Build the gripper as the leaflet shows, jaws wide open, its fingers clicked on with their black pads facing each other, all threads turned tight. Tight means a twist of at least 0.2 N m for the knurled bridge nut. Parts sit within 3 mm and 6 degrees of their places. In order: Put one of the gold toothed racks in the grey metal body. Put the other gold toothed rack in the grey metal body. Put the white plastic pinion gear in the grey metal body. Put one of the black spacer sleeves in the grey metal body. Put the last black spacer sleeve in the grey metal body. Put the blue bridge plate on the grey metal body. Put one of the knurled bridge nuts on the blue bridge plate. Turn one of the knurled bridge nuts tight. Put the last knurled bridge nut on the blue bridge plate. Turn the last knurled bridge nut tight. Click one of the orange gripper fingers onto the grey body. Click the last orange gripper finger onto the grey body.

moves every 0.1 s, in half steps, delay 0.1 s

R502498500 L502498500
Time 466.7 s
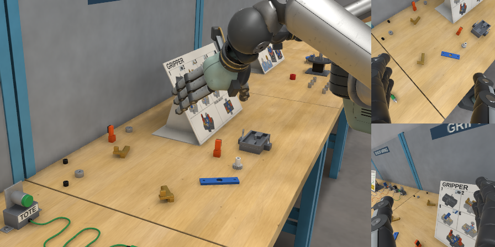C522 R550564609402507479480515597126t500425645i523574647m500574647r477574647e685533654 L516574471480573565596500529126t500576645i523426647m500426647r477426647e594552395

Li500498499r500498499
Li500490495r500490495
Li500486493r500486493
Li500480489r500480489
Li500485491r500485491
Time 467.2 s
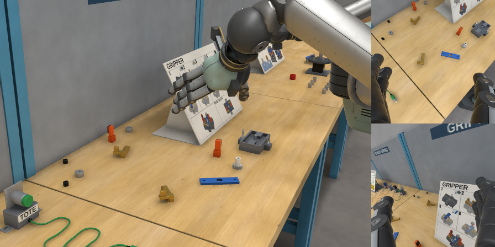C522 R549564609402507479480515597126t500425645i523574647m500574647r477574647e685533654 L516574471480573565596500529126t500576645i523415642m500426647r477415642e594552395

Li500487491r500487491
Li500491493r500491493
hold
hold
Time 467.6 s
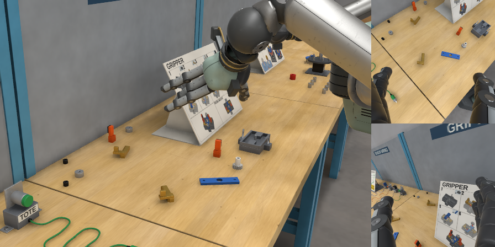C522 R549564609402507479480515597126t500425645i523574647m500574647r477574647e685533654 L516574471480573565596500529126t500576645i523399630m500426647r477399630e594552395

Ri500503499r500503499
Ri500511495r500511495
Ri500517491r500517491
Ri500521487r500521487
Ri500517489r500517489
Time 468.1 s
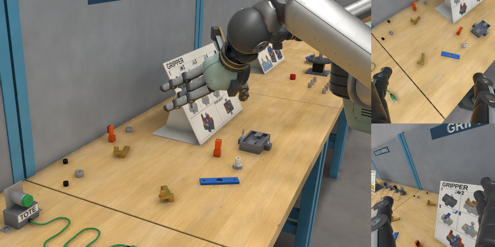C522 R549564609402507479480515597126t500425645i523583643m500574647r477583643e685533654 L516574471480573565596500529126t500576645i523398630m500426647r477398630e594552395

Ri500511492r500511492
Ri500507494r500507494
hold
hold
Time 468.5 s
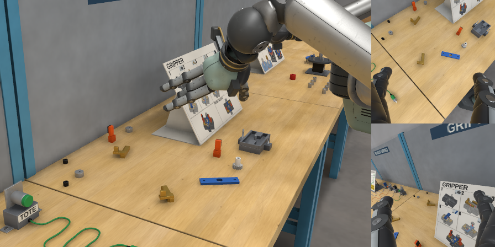C522 R549564609402507479480515597126t500424645i523600631m500574647r477600631e685533654 L516574471480573565596500529126t500576645i523398630m500426647r477398630e594552395

R504496498t500504500m500496500 L504496500t500496500m500504500
R504492498t500507500m500493500e502506500 L504492500t500493500m500508500
R504492500t500510500m500490500e506508502 L504492498t500490500m500510500
Rt500511500m500490500 Lt500489500m500510500
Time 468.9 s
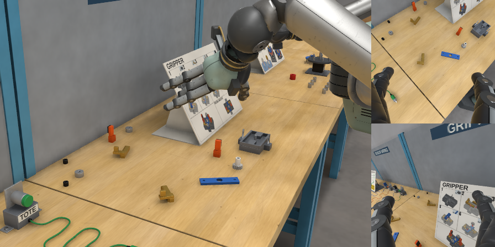C522 R550563609402506479480515597121t500429645i523602629m500568647r477602629e686534654 L516573471480573565596500529120t500570645i523398630m500432647r477398630e594551395

Rt500509500m500490500 L502498500t500491500m500510500
Rt500508499m500490499 Lt500492500m500511500
Rt500506499m500496499 Lt500494500m500511500
Rt500506500m500496500 Lt500494499m500511500
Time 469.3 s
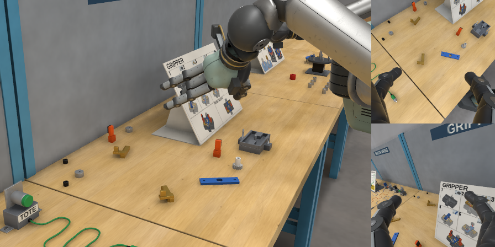C522 R550563609402507479480515597100t500439645i523602629m500557647r477602629e686534654 L516573471480573565596500529100t500561646i523398630m500443647r477398630e594551395

Rt500500501i500499501m500493501r500499501 Lt500494499m500511500
R506496498t500508502i500498502m500478500r500498502 L506496498t500493499m500511500
Rt500499500i500501500m500500499r500501500 Lt500492500m500512500
Rt500502499m500506499 Lt500491500m500512500
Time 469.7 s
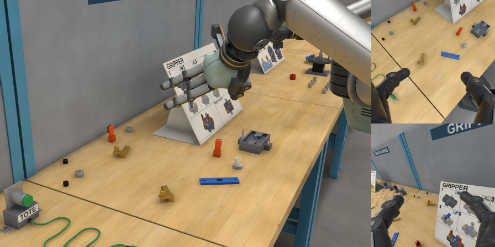C522 R550563609402507479480515597080t500445646i523601630m500543647r477601630e686534654 L516573471480573565596500529077t500553645i523398630m500458647r477398630e594551395

Rt500502499m500509500 Lt500491500m500512500
Rt500501499m500505500 Lt500491500m500512500
Lt500491500m500512500
R502492500 L504492500t500491500m500507500
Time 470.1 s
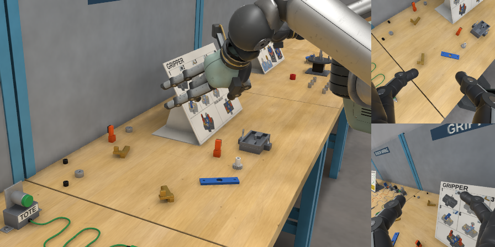C522 R550563609402507479480515597088t500446645i523603629m500551647r477603629e686534654 L516573471480573565596500529057t500545645i523398630m500470647r477398630e594551395

R502480500e500482500 L504480500t500490500m500506500e500482500
R504464500e500466500 L504464500t500489500m500504500e500466500
R504452500e502456500 L502450500t500488500e498456500
R504450498e502456498 L502450500t500488500e496456500
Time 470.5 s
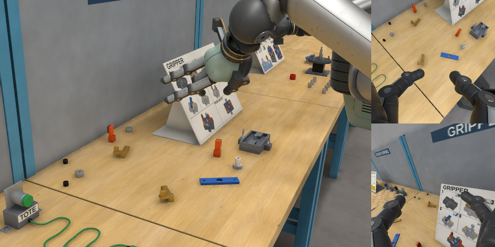C522 R550559609402507479480515597089t500445645i523603629m500552647r477603629e687530654 L516568471480573565596500529038t500534645i523398630m500479647r477398630e594547395

R502452500e500458500 L502454500t500497499m500505498e498458500
R502458500e500458500 L504456498t500492498i500502502m500515495r500502502e500460500
R502460500e500460500 L504458500t500486495i500505504m500524490r500505504e500460500
R504462498e500464500 L502462500t500497500i500499499m500496501r500499499e500464500
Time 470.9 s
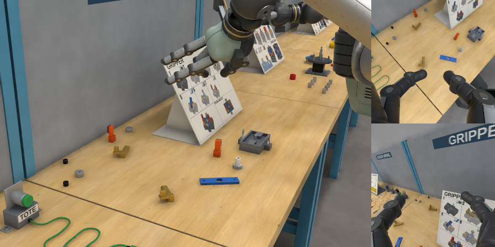C522 R550547609402507479480515597090t500445645i523603629m500552647r477603629e687519653 L517557471480573565596500529017t500524644i523399630m500489644r477399630e594536395

R504464500e500466502 L502464500t500499501i500498498m500493503r500498498e500466500
R504462500e498462502 L504462498m500485505e500462500
R502460500e496458502 L504460500m500492502e502460500
R504472498e494464502 L502470500e502464500
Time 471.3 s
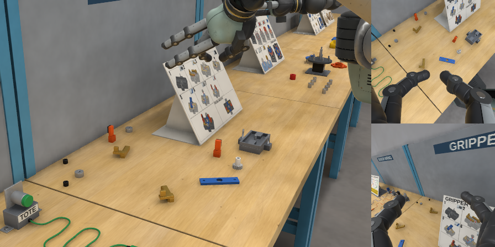C522 R550539609402507479480515597090t500445645i523603629m500552647r477603629e687510654 L517549471480573565596500529018t500520644i523398630m500485645r477398630e594527395

R504484500
hold
R502498500
hold
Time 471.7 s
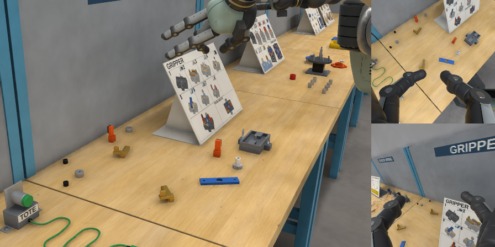C522 R550537609402507479480515597090t500445645i523603629m500552647r477603629e686508654 L516547471480573565596500529021t500521644i523398629m500481646r477398629e594525395

hold
hold
R502502500500500498500
R502516504496502494500
R499534512493504488500
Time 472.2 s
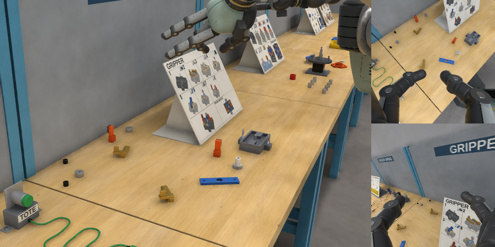C522 R550538609402509480481516597090t500445645i523603629m500552647r477603629e686508654 L516547471480573565596500529021t500521644i523398629m500481646r477398629e594525395

R499554518491506479500e492504503
R500572524488510471500e492510505
R506586530484514465500e490510505
R513602541481520459500e490510505
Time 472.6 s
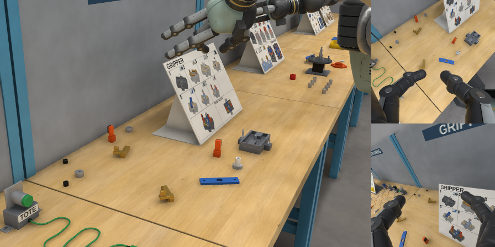C522 R549551613404523484490526596090t500445645i523603629m500552647r477603629e685509654 L516547471480573565596500529021t500521644i523398629m500481646r477398629e594525395

R523612550481526455500e486510505
R535620554479530451500e484512505
R546622561479536449500e480510505
R558616568481542451500e480512505
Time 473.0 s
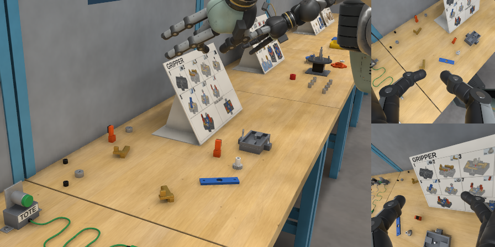C522 R556580627418557498525540588090t500445645i523603629m500553647r477603629e681513656 L516547471480573565596500529021t500521644i523398629m500481646r477398629e594525395

R570608571485546451500e484514507
R582600571487548453500e480514505
R590586570491550455500e480514505
R596574570495552458500e478516505
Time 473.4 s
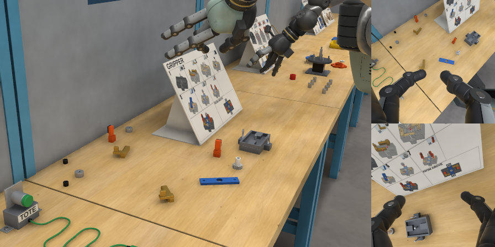C522 R571601640440579513562535570090t500445645i523603629m500553647r477603629e679516657 L516547471480573565596500529021t500521644i523398629m500481646r477398629e594525395

R594558564500550462500e476514504
R591544556504548466500e476512504
R587532552506544470500e478512503
R577520545508538476500e484514503
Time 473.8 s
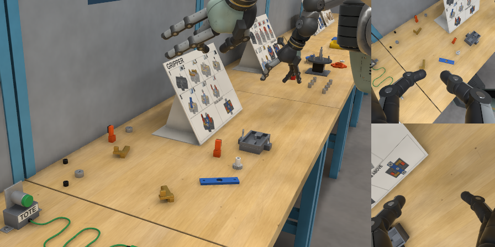C522 R591613654470591529589516542090t500445645i523603629m500553647r477603629e676519658 L516547471480573565596500529021t500521644i523398629m500481646r477398629e594525395

R568512536507532480500e488514503
R552506527507526484500e488508503
R537504518505518488500e488506501
R521500511504510494500
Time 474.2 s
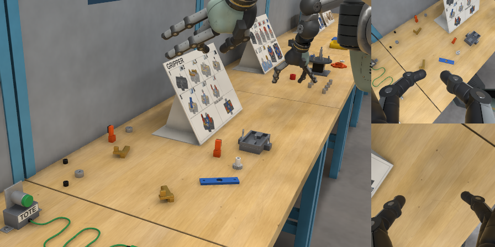C522 R605616662490592537598502521090t500445645i523603629m500553647r477603629e674522659 L516547471480573565596500529021t500521644i523398629m500481646r477398629e594525395

hold
R504498500
L504498498
hold
R502500498
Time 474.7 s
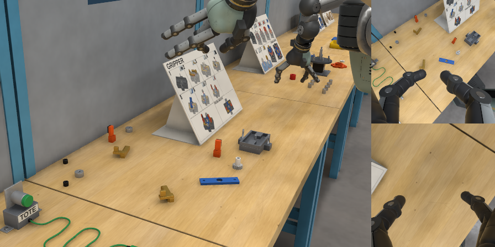C522 R606616663492592539598500518090t500445645i523603629m500553647r477603629e674523659 L516546471480573565596500529021t500521644i523398629m500481646r477398629e594525395

hold
L500502502500502502500
L498504504498506506500
L496506504497510508500
L494510506497512510500e484508501
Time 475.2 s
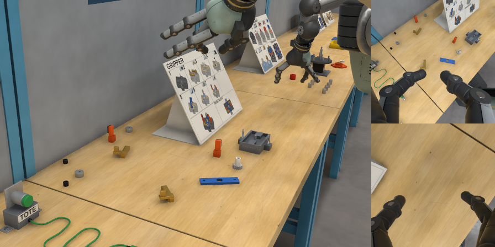C522 R606616663492592539598500519090t500445645i523603629m500553647r477603629e674523659 L516547471480573565597503526021t500521644i523398629m500481646r477398629e594525395

L492514507495516512500e478510499
L489516509495518514500e476510500
L487518511495522516500e474510500
L487522513493524518500e472510500
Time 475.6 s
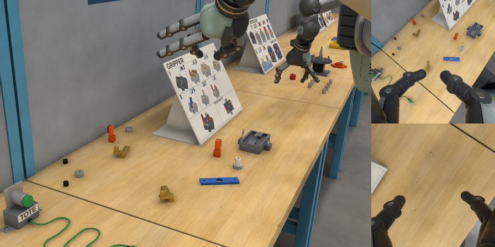C522 R606616663492592539598500519090t500445645i523603629m500553647r477603629e674523659 L513551473482573565598514511021t500521644i523398629m500481646r477398629e588527395

L485526515491528521500e468510502
L483526517491530523500e464512504
L483530519490534525500e464512504
L483532521490536527500e464512506
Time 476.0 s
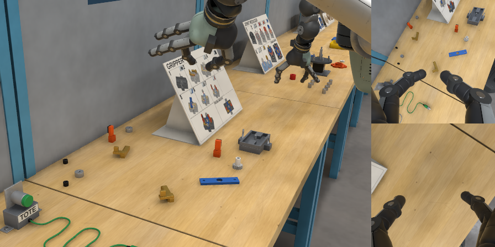C522 R606616663492592539598500519090t500445645i523603629m500553647r477603629e674523659 L509558477484575564594530487022t500521644i523398629m500481646r477398629e581530396

L481536523488540529500e460510505
L480538525486542531500e455512507
L482540529486546531500e451510513
L482540531486548533500e451510513
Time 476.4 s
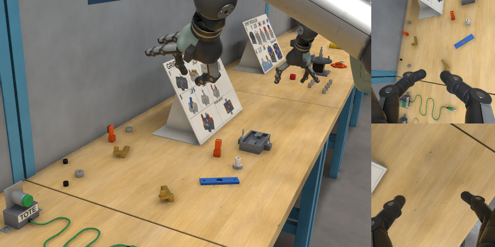C522 R606616662492592539598500519090t500445645i523603629m500553647r477603629e674523659 L504565482487577562579546460022t500521644i523398629m500481646r477398629e575531397

L484544531486550533500e451512513
L486544533484554535500e449508519
L486546533482558537500e445508521
L486544533482560537500e446506523
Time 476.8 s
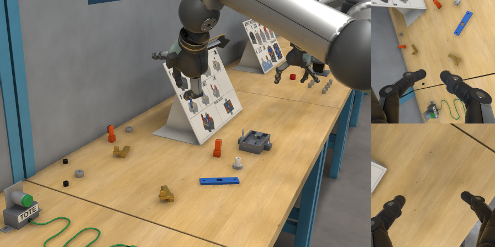C522 R606616662492592539598500519090t500445645i523603629m500553647r477603629e674523659 L500575489491581558544555429022t500521644i523398629m500481646r477398629e564534400

Re496500500 L488546533482562537500e448506527
L490548533482564537500e446508527
R502496500500500500500 L488544533482566539500e448500527
L492548530480566537500e450504531
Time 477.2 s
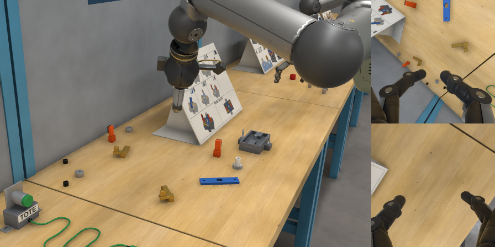C522 R606616663493592539598500518090t500445645i523603629m500553647r477603629e674522659 L497587497493587549484548414022t500521644i523398629m500481646r477398629e550535407

L492544530478570537500e448500535
L492544528478572535500e450496537
L492542526478570533500e452494537
L492540524476572533500e453494539
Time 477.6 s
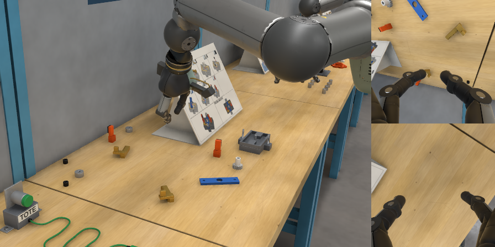C522 R606616663493592539598500518090t500445645i523603629m500553647r477603629e674523659 L494597503493592538432523431022t500521644i523398629m500481646r477398629e540535415

L493536522476572533500
L493536518476574531500
Re498500498 L491534515474572528500e461492542
L489530513474570524500e463488542
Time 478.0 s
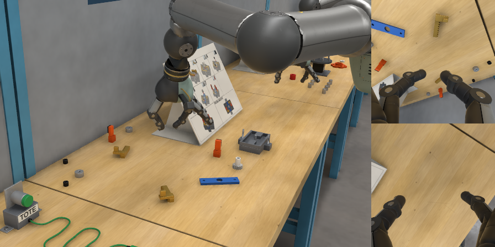C522 R606616663493592539598500518090t500445645i523603629m500553647r477603629e674522659 L492606507489596526403496475022t500521644i523398629m500481646r477398629e532534423

L487524511474570524500e467484542
L490524507473568522500e467488542
L488520507473566522500e469488544
L488518503473562518500e473484540
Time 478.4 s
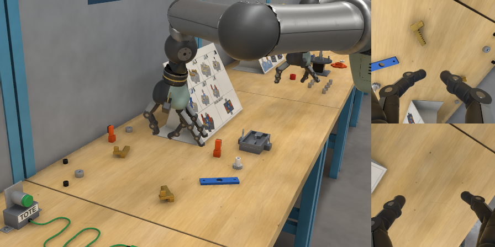C522 R606616663493592539598500518090t500445645i523603629m500553647r477603629e674522659 L489611509484597516404480522022t500521644i523398629m500481646r477398629e527531429

L488514501473562518500
L486510501473558516500
L488508501473552512500e480484535
L488506501475550512500e482482535
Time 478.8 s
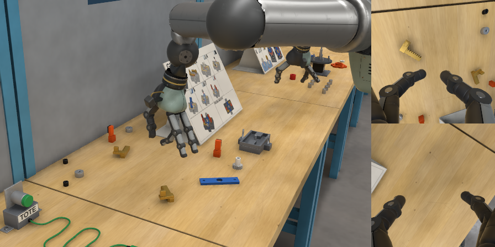C522 R606616663493592539598500518090t500445645i523603629m500553647r477603629e674522659 L485614509476597505427478565022t500521644i523398629m500481646r477398629e522529436

L486504501477546511500e484486533
L488504499477542511500e486490529
L488502497479536509500e488490525
L490500497482532507500e491490521
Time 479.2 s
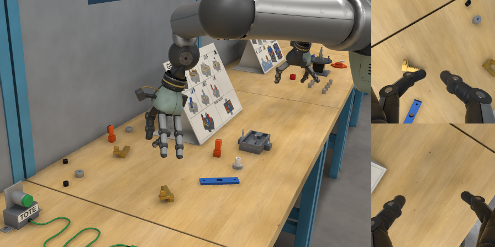C522 R606616663493592539598500518090t500445645i523603629m500553647r477603629e674523658 L482616509468595497458488590022t500521644i523398629m500481646r477398629e518526444

L490500497484528507500e491490523
L492498499486524505500
L494498500488518503500
L498498498492514503500
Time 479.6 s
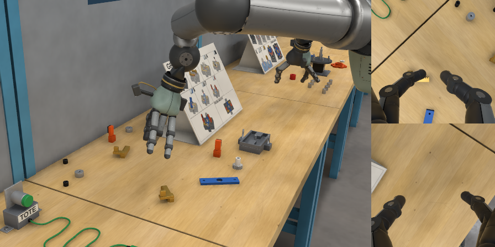C522 R606616663493592539598500518090t500445645i523603629m500553647r477603629e674522659 L479616509463593493475498597022t500521644i523398629m500481646r477398629e517524447

L500498498494510504500
L500498498
hold
L502498500500500500500
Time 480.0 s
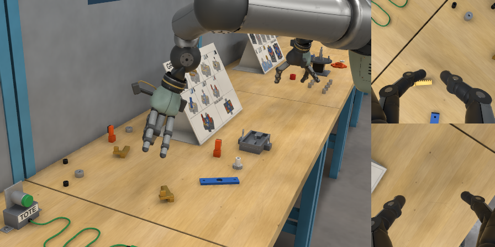C522 R606616663493592539598500518090t500445645i523603629m500553647r477603629e674522659 L479616509462592492479500598022t500521644i523398629m500481646r477398629e517524448

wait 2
L528530466499492486500
L554560433500484474500
L557574427500484472500
L544566445499488478500
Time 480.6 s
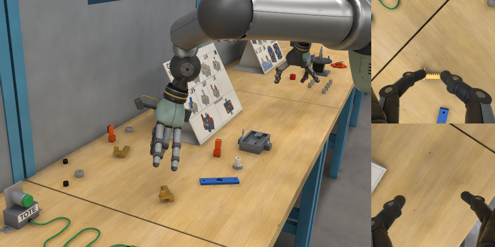C522 R606616663493592538598500518090t500445645i523603629m500553647r477603629e674522659 L486625500474596489473503596022t500521644i523398629m500481646r477398629e518527443

L526542468497492486500
hold
L502498502500500500500
R502500500
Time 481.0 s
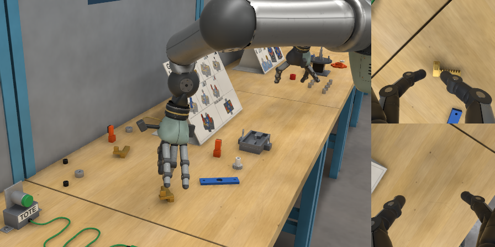C522 R606616663493592539598500518090t500445645i523603629m500553647r477603629e674522658 L490632495483598487469507595022t500521644i523398629m500481646r477398629e519530440

L504500500
L504508502500498502500e493496514
L504518506500494502500e489494523
L500530504e489506521
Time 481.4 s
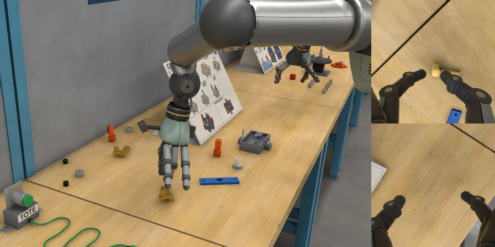C522 R606616662493592539598500518090t500445645i523603629m500553647r477603629e674522659 L491635495482597487467507594022t500521644i523398629m500481646r477398629e518530443

L498536500e491512517
L500538496e496518508
L502532496e496522506
L502524498e498518506
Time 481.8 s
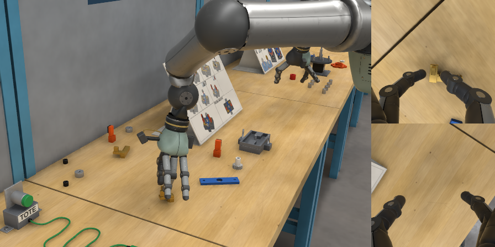C522 R606616663493592539598500518090t500445645i523603629m500553647r477603629e674522659 L490642496482598486466507594022t500521644i523398629m500481646r477398629e517532444

L502516500e496510508
L502508500
hold
hold
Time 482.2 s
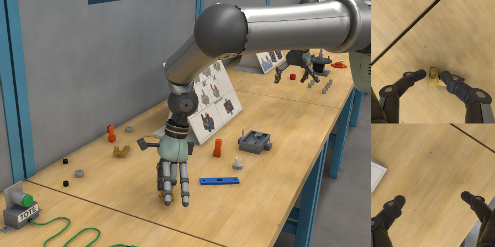C522 R606616663493592539598500518090t500445645i523603629m500553647r477603629e674522659 L490645495482597487466507594022t500521644i523398629m500481646r477398629e517535445

hold
L500496498t500498500m500502500
L500496496t500496500m500504500
L500498496
Lt500496500m500504500
Lt500496500m500504500
